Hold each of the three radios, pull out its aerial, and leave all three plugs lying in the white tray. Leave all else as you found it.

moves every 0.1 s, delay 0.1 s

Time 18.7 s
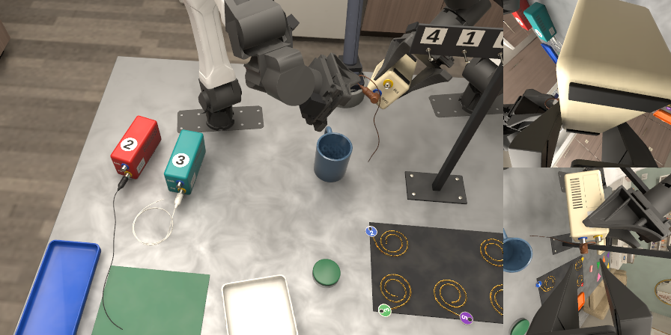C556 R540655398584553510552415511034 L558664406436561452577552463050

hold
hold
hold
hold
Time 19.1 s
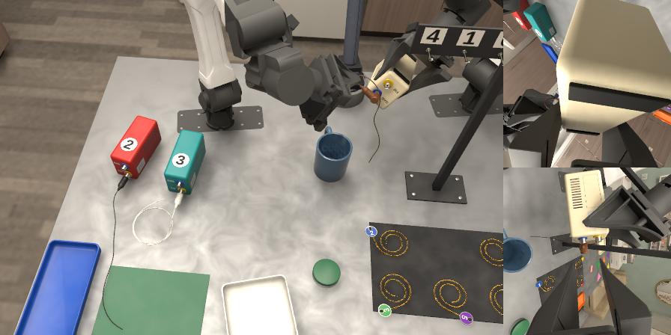C556 R540655398584553510552415511034 L558664406436561452577552463050

hold
R511511498500502500500
R522522498502505500500
R529530500503505500500
R531528502503504500500
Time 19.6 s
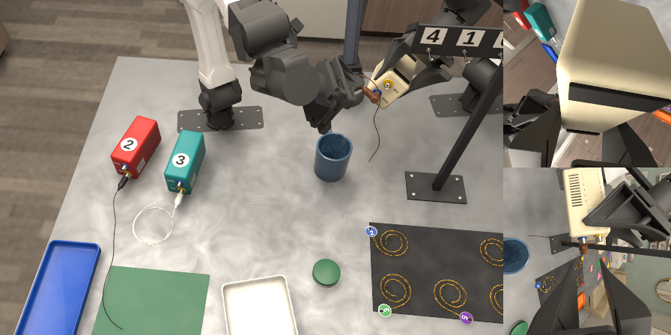C556 R545659398585553509552415508034 L558664406436561452577552463050

R526520502
R519514501
R511511500
R506509500501501502466
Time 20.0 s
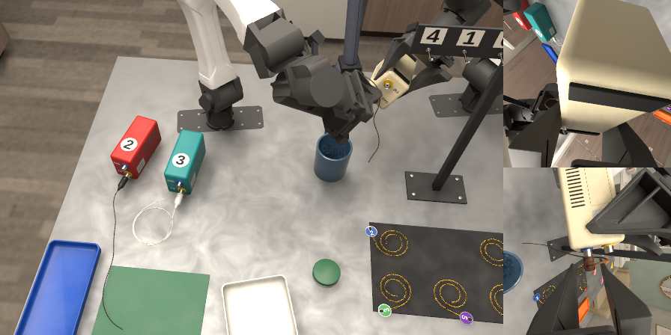C556 R553665398585552507551414506034 L558664406436561452577552463050

R504507501
R503506501
hold
hold
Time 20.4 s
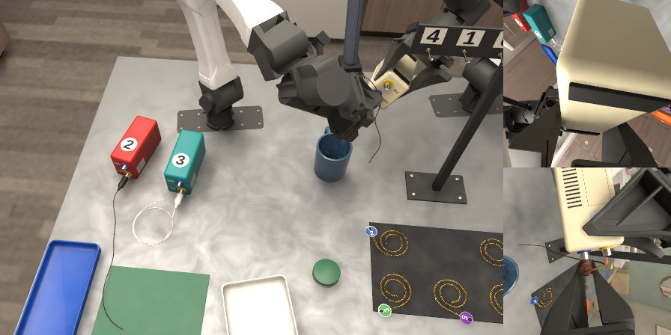C556 R554665398585551507551414506013 L558664406437561453577551463050

hold
hold
hold
hold
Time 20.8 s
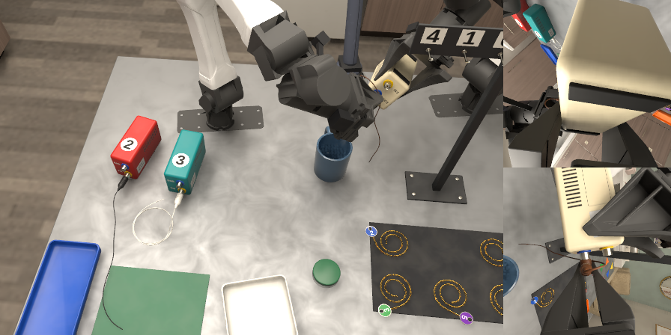C556 R554665398585551507551414506013 L558664406437561453577551463050

hold
hold
hold
hold
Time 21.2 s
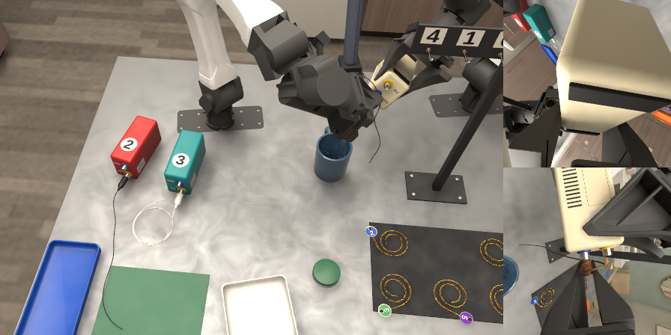C556 R554665398585551507551414506013 L558664406437561453577551463050

hold
R501506494498502502500 L494481502498502506500
R501505488496504501500 L496487508500504504500
R501503482494505501500 L499493514503506502500
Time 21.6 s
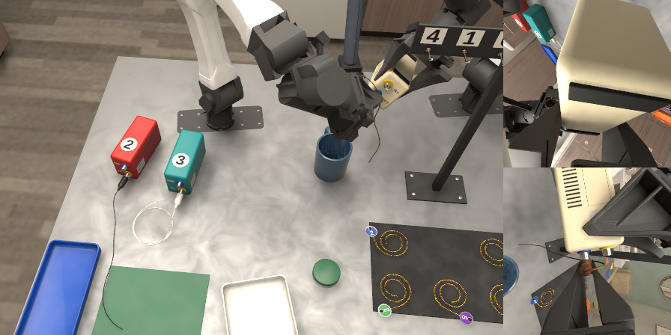C556 R554665398585551507551414506013 L558664407437561453577551463050

R501502477492507501500 L500498520506507500500
R500500471490508501500 L503502526508509499500
R500498465488510500500 L505506532511511497500
R499496459486511500500 L508511539514513495500
R498494453484513500500 L511515545517514493500
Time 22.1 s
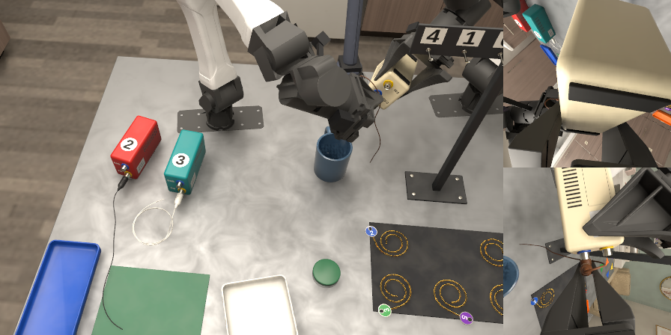C556 R554665397585552506551414506013 L558665407437562454578550462050

R497491447482515500500 L513519552519516492500
R496489441480517499500 L516522558522518490500
R495486436479518499500 L518525564525519489500
R497483448482514498500 L516518553521516492500
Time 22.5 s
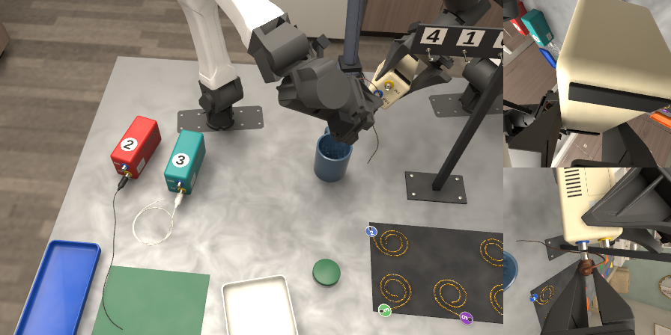C556 R553665389585552494552415509013 L561670415439571466578548461050

R500487472488507499500 L508505527
L500497513505503502500
L496493506
hold
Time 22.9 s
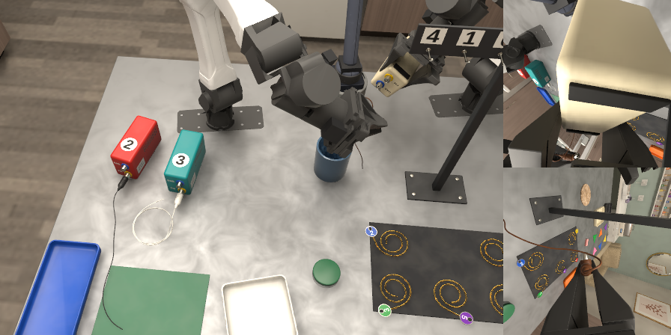C556 R553662381585550482553416513013 L565675424443580481579547461050

hold
hold
hold
hold
